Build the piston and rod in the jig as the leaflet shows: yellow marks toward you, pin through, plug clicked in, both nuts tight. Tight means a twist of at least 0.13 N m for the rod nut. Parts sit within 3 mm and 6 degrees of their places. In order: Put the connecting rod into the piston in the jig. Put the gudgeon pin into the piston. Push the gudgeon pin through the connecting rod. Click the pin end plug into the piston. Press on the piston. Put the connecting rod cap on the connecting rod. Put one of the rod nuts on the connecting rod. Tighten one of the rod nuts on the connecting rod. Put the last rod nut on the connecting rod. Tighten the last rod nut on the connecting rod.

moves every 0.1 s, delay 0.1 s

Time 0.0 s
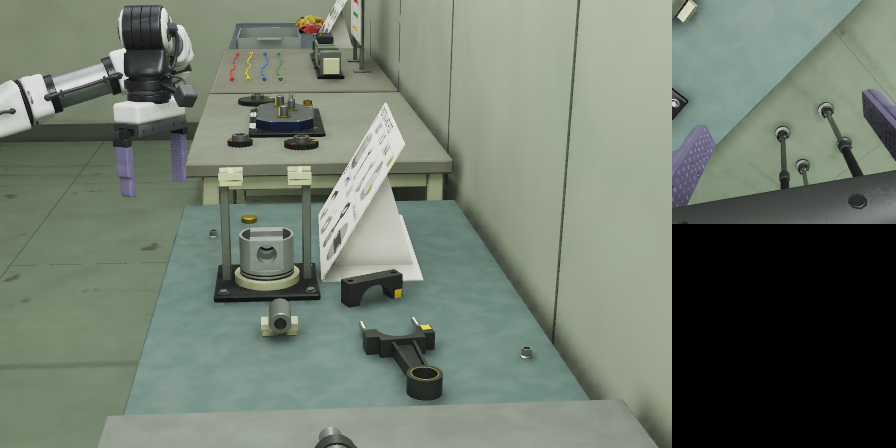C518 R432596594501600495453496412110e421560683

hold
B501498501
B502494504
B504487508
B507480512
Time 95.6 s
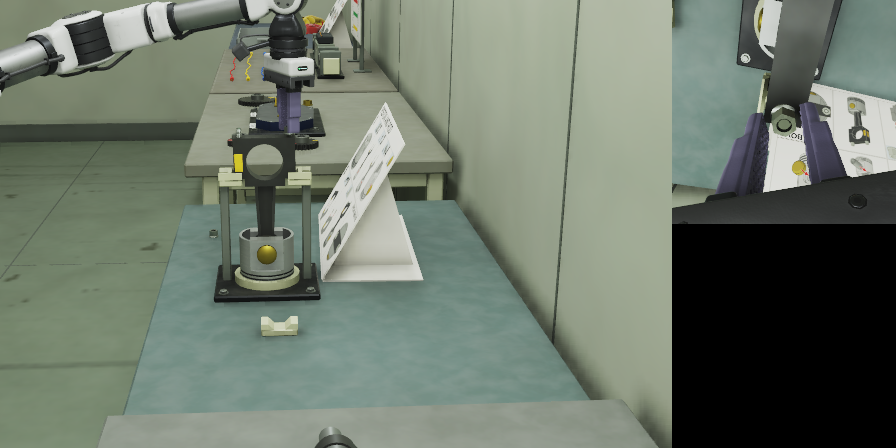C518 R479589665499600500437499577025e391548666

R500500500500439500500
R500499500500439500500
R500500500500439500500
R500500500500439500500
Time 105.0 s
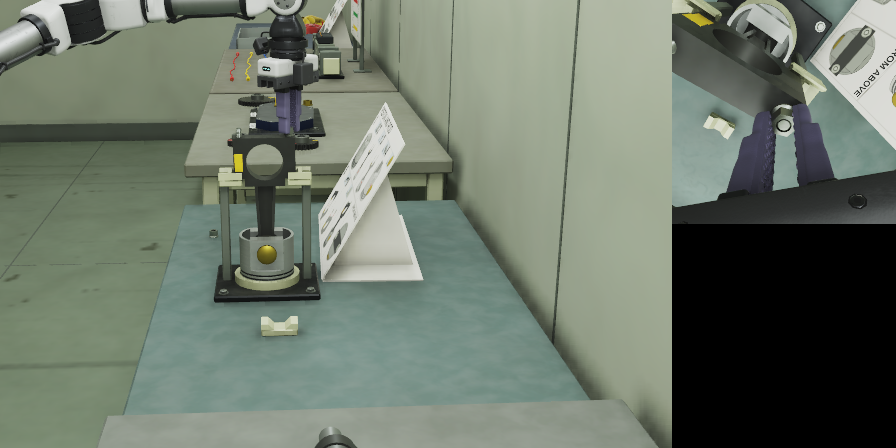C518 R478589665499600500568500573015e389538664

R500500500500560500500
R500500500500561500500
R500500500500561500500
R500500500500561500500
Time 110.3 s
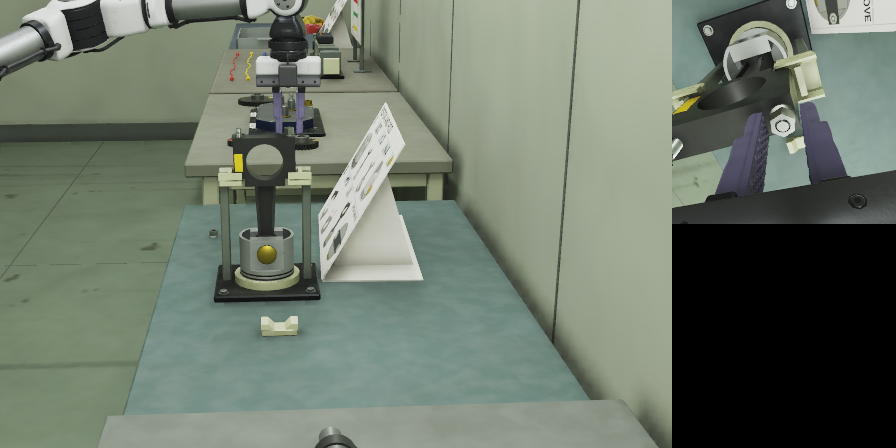C518 R479590665499600500599501512025e389540665

R500500500500441500475
R500500500500459500500
R500500500500482500500
R500500500500496500500
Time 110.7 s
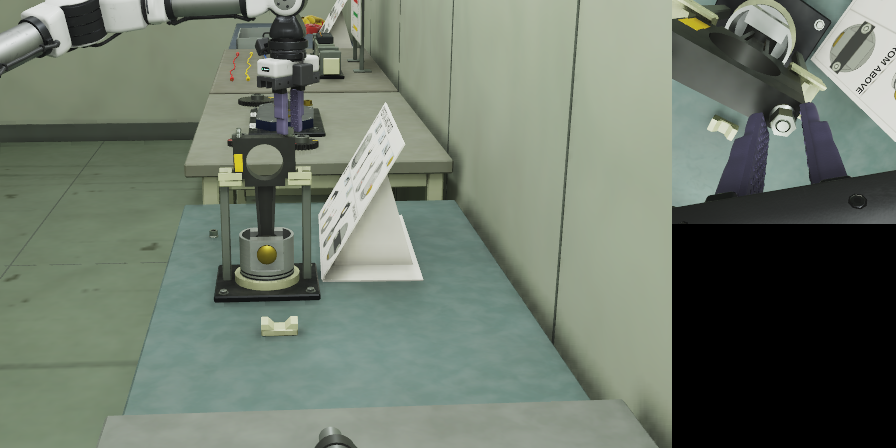C518 R479590665499600500563500578025e389538664

hold
hold
R500500500500502500500
R500500500500519500500
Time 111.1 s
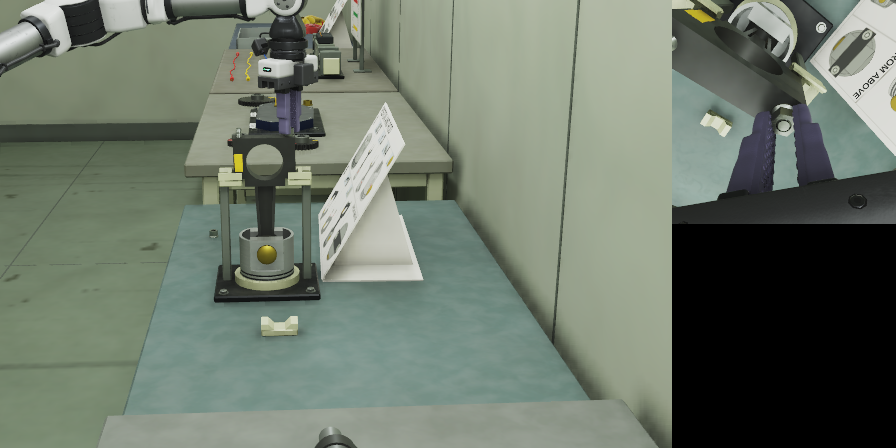C518 R479590665499600500560500580015e389538664

R500500500500542500500
R500500500500556500500
R500500500500559500500
R500500500500559500500
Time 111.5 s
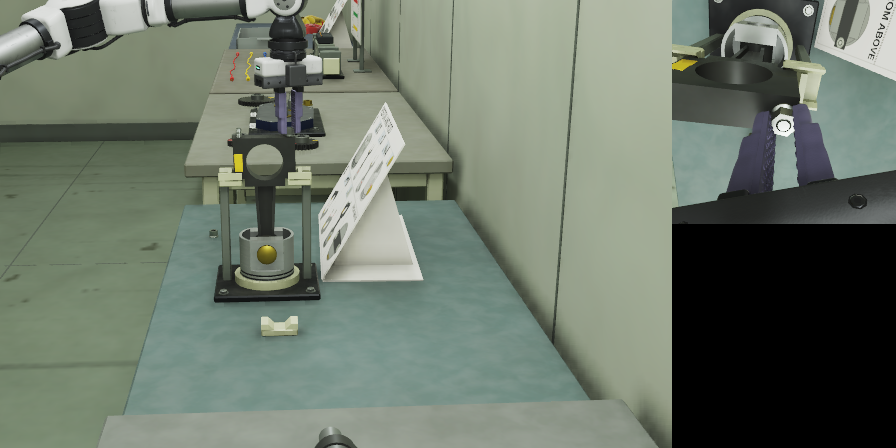C518 R478590665499600500595501532015e389540665

R500500500500559500500
R500500501500560500500
R501500501500560500500
R501500500500560500500
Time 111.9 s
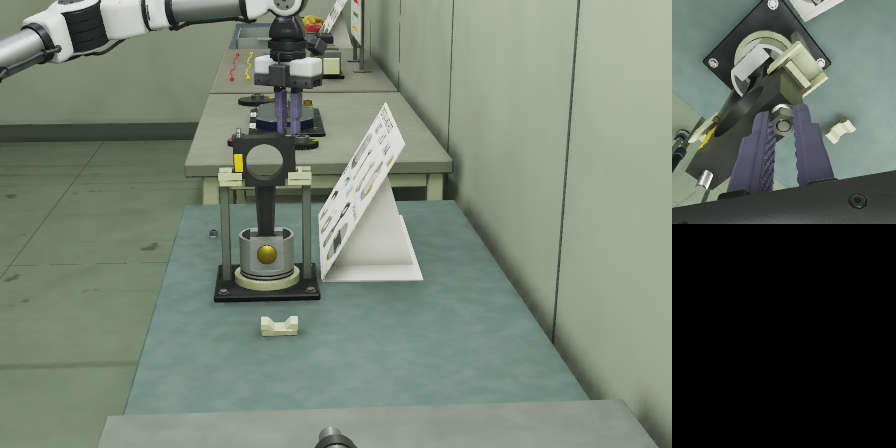C518 R478590665499600500586501450015e389542665

R501500500500559500500
R501500500500559500500
R501500500500560500500
R501500500500560500500
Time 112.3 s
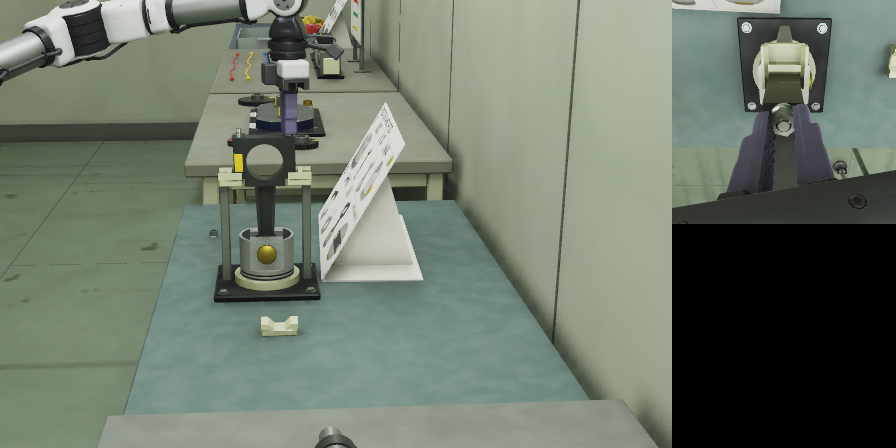C518 R478590665499600500520500402015e390544666

R501500500500560500500
R501500500500560500500
R501500500499560500500
R501500500499559500500
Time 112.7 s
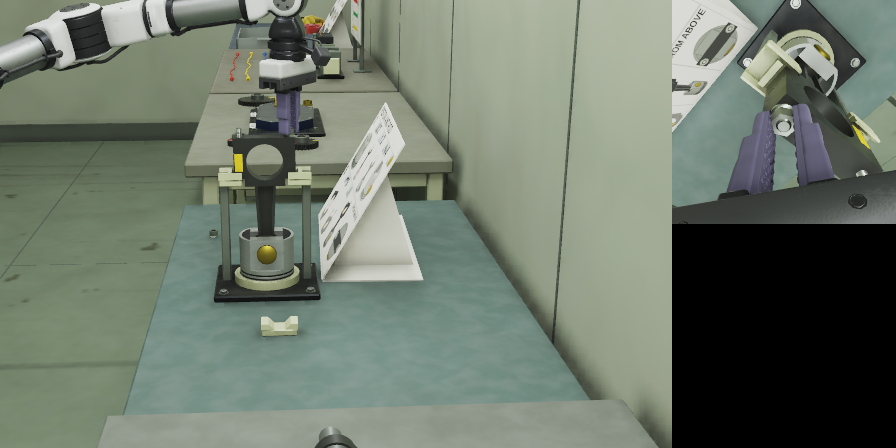C518 R478590665499600501438500421015e390545666

R501500499500559500500
R501500499500560500500
R500500499500560500500
R500500499500560500500
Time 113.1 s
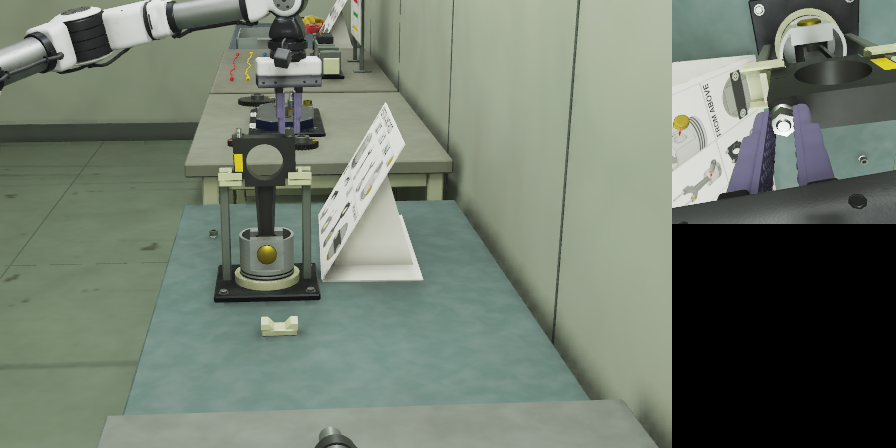C518 R478590665499600500400499494015e390547666

R500500499500559500500
R500500499500552500500
R500500499500543500500
R500500499500532500500
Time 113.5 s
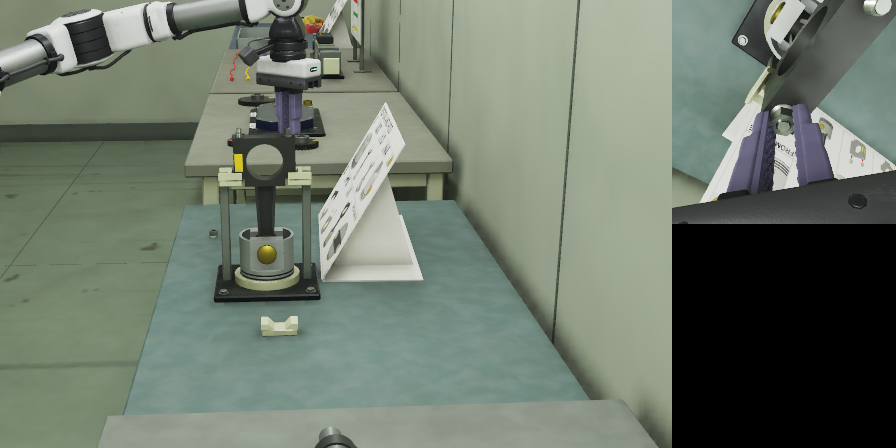C518 R479590665500600500425499566015e390548666

R500500499500523500500
R500500500500515500500
R500500500500509500500
hold
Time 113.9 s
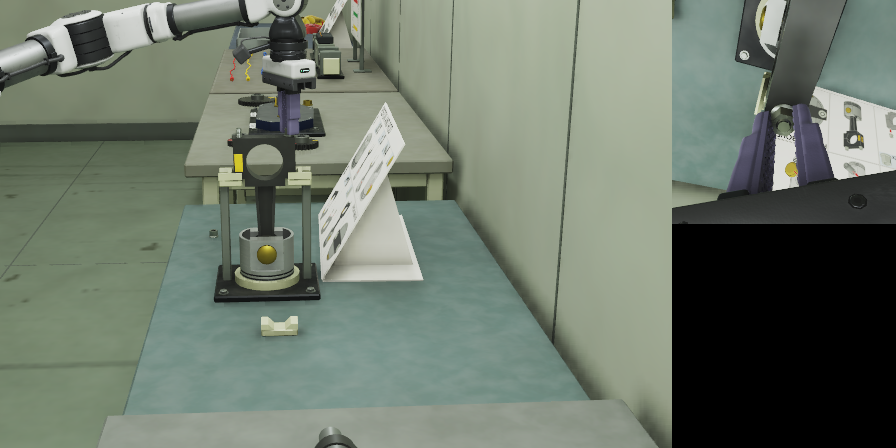C518 R479590665500600500448500585015e390548666

hold
R499500500500501500513
hold
hold
R500500500
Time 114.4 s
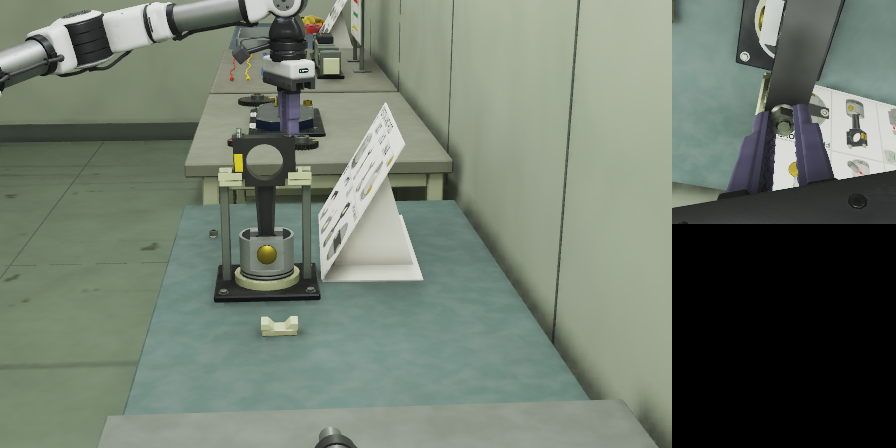C518 R479590665500600500450500586026e390548666

hold
hold
hold
R498487503
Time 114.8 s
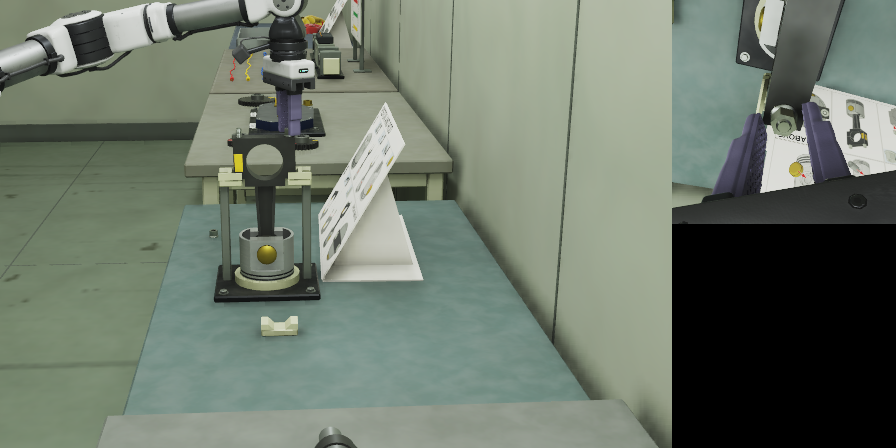C518 R479590665500600500450500587028e390548666

R495474510500498500500
R489472524500490500500
R482481538500480500500
R479494545500470500500
